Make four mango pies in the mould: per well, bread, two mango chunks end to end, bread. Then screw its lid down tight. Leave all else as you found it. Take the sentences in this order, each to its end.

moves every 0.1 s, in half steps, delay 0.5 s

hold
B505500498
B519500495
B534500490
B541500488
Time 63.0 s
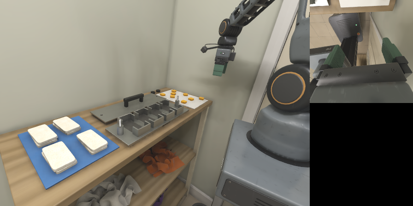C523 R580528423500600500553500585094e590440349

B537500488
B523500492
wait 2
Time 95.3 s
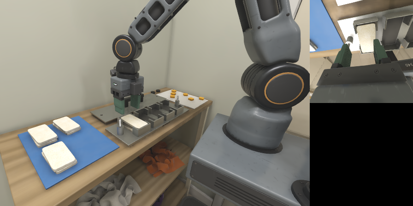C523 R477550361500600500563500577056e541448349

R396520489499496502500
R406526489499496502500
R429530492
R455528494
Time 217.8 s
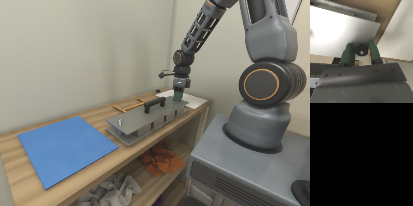C523 R534561417500600500507500600037e561446371

R500500500500382500500
R500500500500384500480
R500500500500400500500
R500500500500422500500
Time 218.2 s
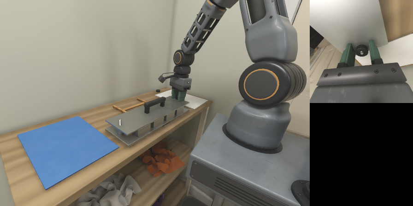C523 R534561417500600500429500571037e561446371

R500500500500456500500
hold
hold
hold
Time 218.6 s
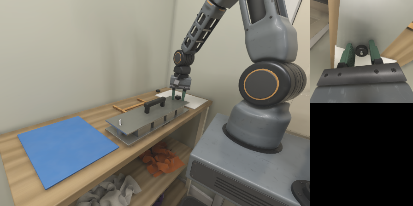C523 R534561417500600500400500498035e561446371

hold
hold
R499500502500526500500
R499500502500556500500
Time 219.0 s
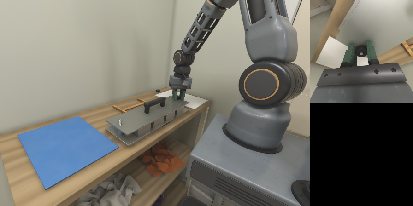C523 R534561417500600500402500478026e561446371

R500500500500582500500
R500500500500600500500
R500500500500608500500
R500498500500610500500
R500498500500610500500
R502498501500610500500
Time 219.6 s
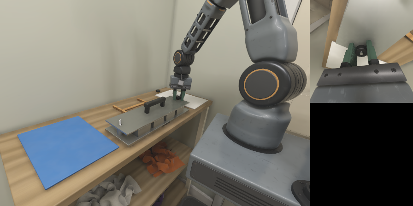C523 R534561417500600500401500513026e561446371

R503498500500610500500
R503498500500608500500
R501498498500610500500
R501498498500610500500
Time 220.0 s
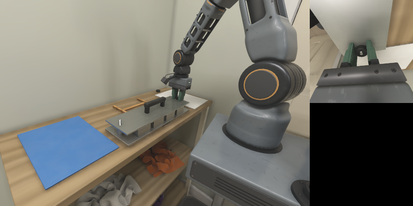C523 R534561417500600500440500580026e561446371

R501498498500610500500
R502498497500610500500
R502498497500610500500
R502498497500610500500
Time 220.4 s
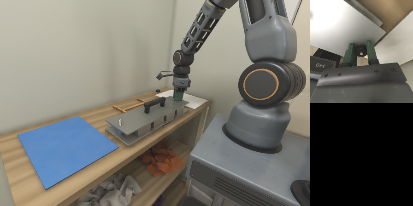C523 R534561417500600500515500599026e561446372

R502498497500610500500
R501498496500610500500
R501498496500610500500
R501498496500610500500
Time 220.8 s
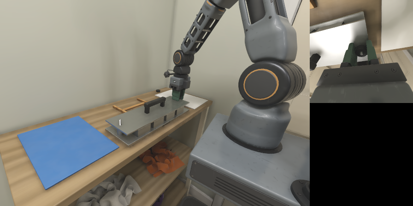C523 R534561418500600500581500559026e561446372

R501498496500610500500
R500498497500610500500
R498498496500610500500
R498498496500610500500
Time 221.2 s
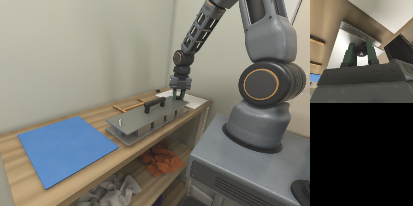C523 R534561418500600500599500483026e561446372

R498498496499610502500
R497498498499610502500
R497498498500610500500
R498498499500606500511
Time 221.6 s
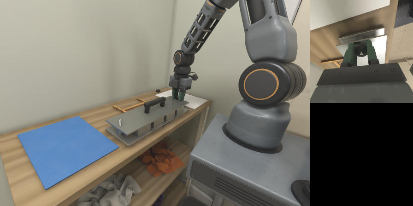C523 R534561418500600500557500418026e561446372

R498498499500592500500
R498498499499572502500
R498496499499540502500
R498498499500514500500
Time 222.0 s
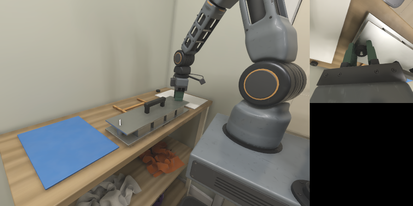C523 R534561417500600500481500402026e561446372

hold
R500500500500500500500
hold
hold
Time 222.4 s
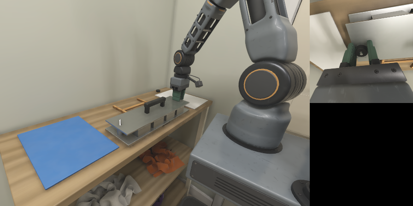C523 R534561417500600500434500424037e561446371

hold
R500500500500472500500
R500500500500442500500
R500502500500414500500
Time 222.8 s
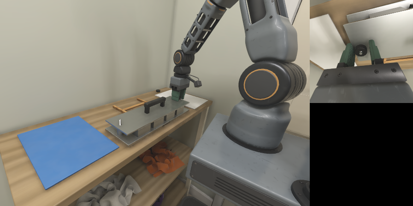C523 R534561417500600500434500425037e561446371

R500502500500396500500
R500500500500388500500
R500500500500386500500
R499500502500386500500
R499500502500386500500
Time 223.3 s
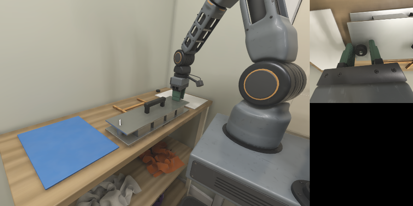C523 R534561417500600500456500410037e561446371

R500500500500386500500
R501500498500386500500
R500500500500386500500
R500500500502386501500
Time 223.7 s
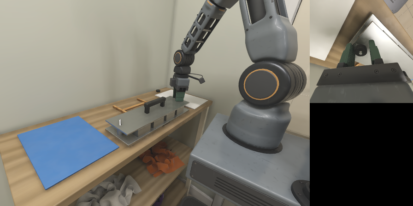C523 R534561417500600500535500406037e561446372

R500500500500386500500
R500500500500386500500
R500500500500386500500
R500500500500386500500
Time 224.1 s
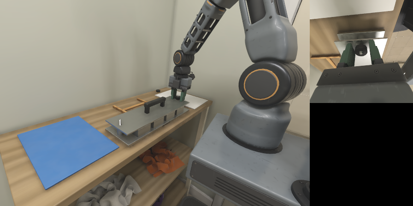C523 R534561417500600500593500462037e561446372

R500500500500386500500
R500500500500386500500
R500500500500386500500
R500500500502386501500
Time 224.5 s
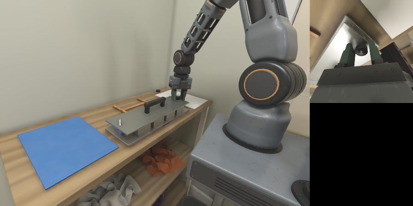C523 R534561417500600500590500543037e561446371

R500500500502386501500
R500500500501390498480
R500500500501404498500
R500500500500426500500
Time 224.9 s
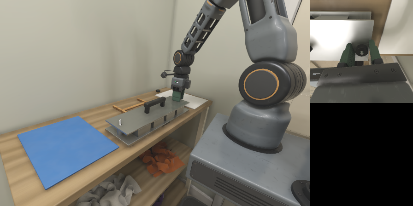C523 R534561417500600500529500596037e561446372

R500500500500458500500
hold
R500500500500498500500
hold
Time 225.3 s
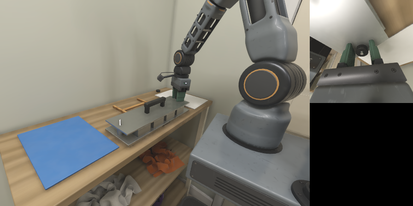C523 R534561417500600500452500588037e561446371

hold
R500500500500500500490
hold
hold
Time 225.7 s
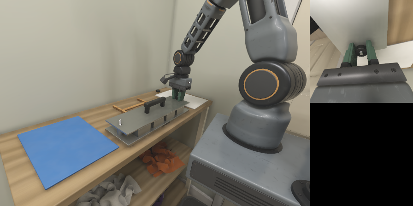C523 R534561417500600500430500572025e561446371

R500500500500528500500
R500500500500558500500
R500500500500586500500
R500500500500604500500
R501500498499612502500
R501500498499614502500
R501500498499614502500
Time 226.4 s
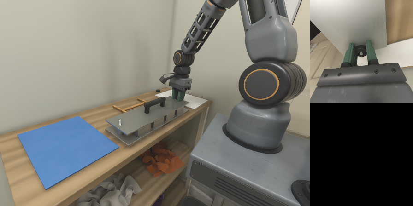C523 R534561417500600500446500584025e561446371

R501500498499614502500
R501500498499614502500
R501500498499614502500
R500498497499614502500
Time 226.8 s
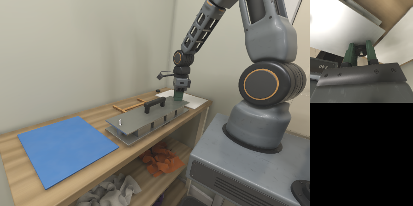C523 R534561417500600500521500598025e561446372

R500498497499614502500
R500498497499614502500
R500498497499614502500
R500498497499614502500
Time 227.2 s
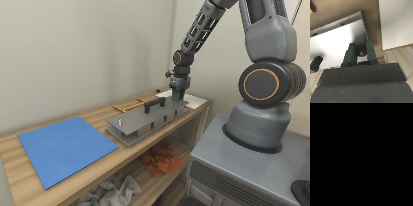C523 R534561417501600500586499551025e560446372

R500498497500614500500
R500498497502616501500
R500498497502616501500
R498498499502614501500
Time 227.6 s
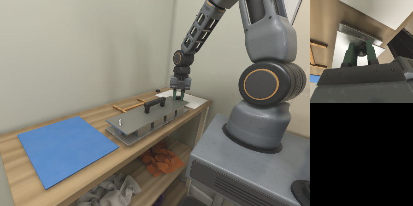C523 R534561418501600500596499471025e560446372

R498498499502614501500
R498498499502616501500
R500500500500500500500
hold
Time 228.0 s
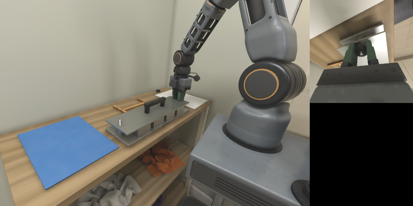C523 R534561417501600500543499410025e561446372

hold
hold
hold
R500500500500498500500
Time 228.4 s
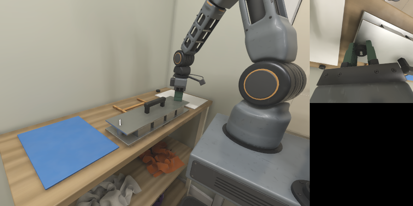C523 R534561417500600500492500400025e561446372

R500500500500510500500
R500500500500522500500
R500500500500532500500
R500500500500534500500
R500500500500526500500
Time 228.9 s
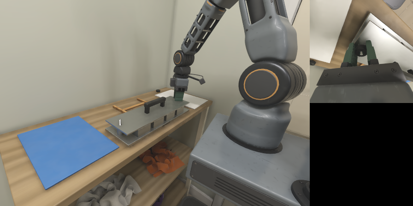C523 R534561417500600500504500400025e561446372

hold
hold
R501500498500506500519
hold
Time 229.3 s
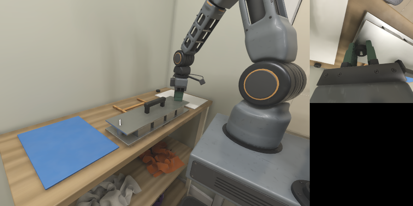C523 R534561417500600500489500401025e561446372

hold
hold
hold
hold
R499496502
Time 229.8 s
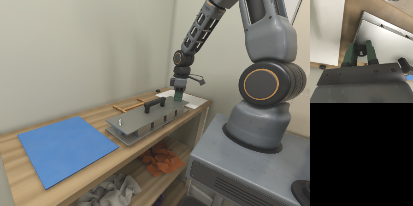C523 R534561417500600500484500401025e561446372

R500478500
R499454502
R498430506500496500500
R495418514500488500500
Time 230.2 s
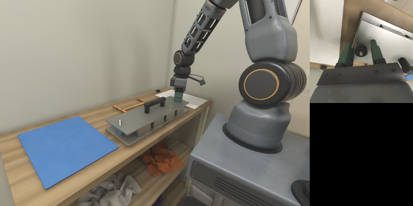C523 R534562417500600500483500402044e561446372

R487438538500456500500
R479468564500424500500
R473492580498408499500
R472498581500404500500
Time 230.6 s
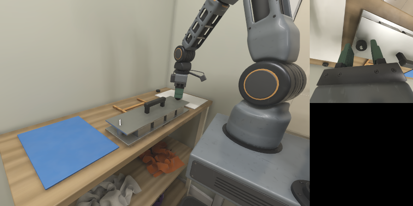C523 R534553418500600500483500401044e564444366

R473498580500402500500
R473500580500404500500
R473504580500404500500
R474508578502404501500
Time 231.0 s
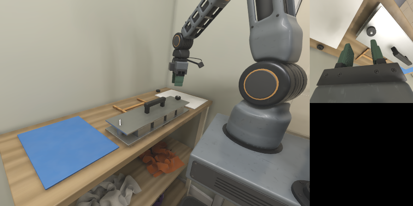C523 R530544429500600500529500404044e563445370

R474510578502404501500
R474516578502404501500
R474524575500404500500
R474534571500404500500
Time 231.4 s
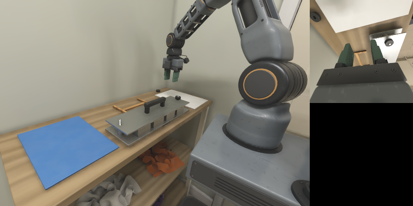C523 R524544446501600499584499446044e557452382

R478544563502404501500
R482552554502410501500
R490548537502426501500
R493540522503448500500
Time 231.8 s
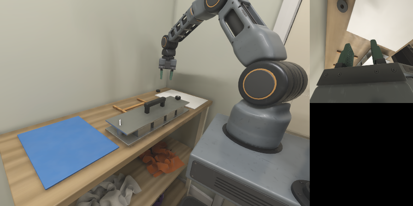C523 R519547462500600499599500512044e552464394

R496522509503472500500
hold
hold
hold
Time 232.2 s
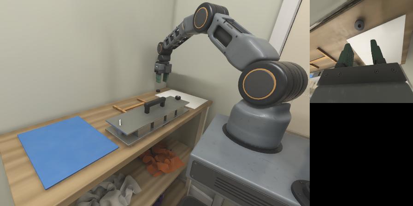C523 R515557474500600499573500569044e549477403

R491516508
R482534514
R482550514
R488550509
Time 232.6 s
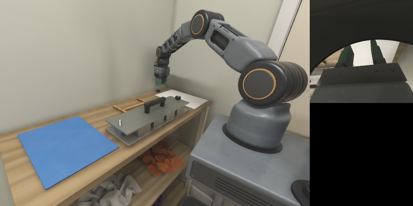C523 R514560475500600500564500577044e548480404

R496542502
R499530502
R500516500
hold
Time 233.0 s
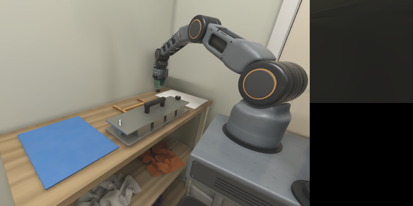C523 R512566477501600500564500577044e546486407

hold
R500500500499502502479
hold
R500500500500500500500
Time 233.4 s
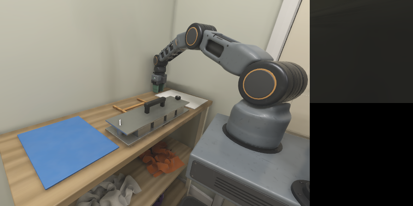C523 R511572478500600500564500577044e545490408

R500500500
hold
hold
hold
R500500500500500500494
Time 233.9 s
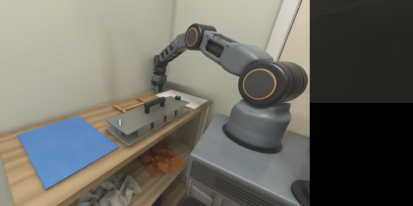C523 R511572478500600500565500576036e545490408

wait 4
R500476497500498500500
R498448493500494500500
R492424474500482500500
R487418450500470500500
R479428424500462500500
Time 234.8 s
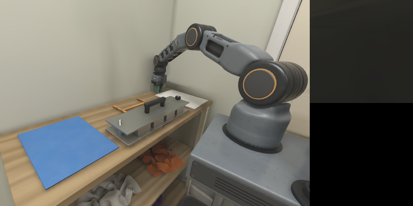C523 R511572478500600500564500577027e545490408

R474446405500462500500
R471466396498462499500
R472478391498462499500
R470490390500462500500
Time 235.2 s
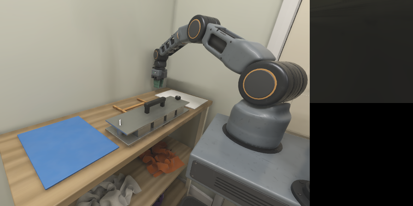C523 R510559472500600500554500584027e546479403

R470496387500464500500
R470498387497464500500
R469498389497462500500
R469500389500462500500
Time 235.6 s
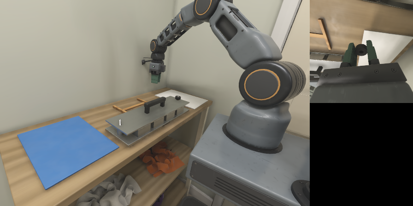C523 R504551451500600500529500596027e546463389

R470500387500462500500
R470500387498462499500
R470500390498464499500
R469500389499464502500
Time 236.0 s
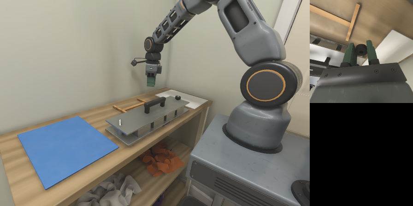C523 R498550428500600500502500600027e546454377

R470500387499462502500
R470500387500462500500
R469500389498464499500
R469500389497464500500
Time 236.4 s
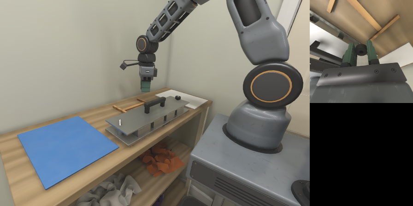C523 R491550404500600501475500597027e545449365

R470500390497462500500
R472500391500464500500
R473498400500466500500
R477498420499474502500
